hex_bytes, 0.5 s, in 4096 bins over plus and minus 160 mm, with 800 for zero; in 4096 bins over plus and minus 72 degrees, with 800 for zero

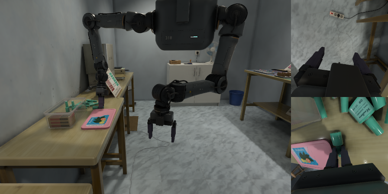R -312 390 1072, -1 94 -34, 3 34 94, 15. L 68 394 665, 0 100 0, -95 0 31, 94. Base. Camera 408, 0 29 96, 100 1 0

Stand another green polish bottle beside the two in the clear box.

80D6C1485800800800E53800800800800800800000800800800
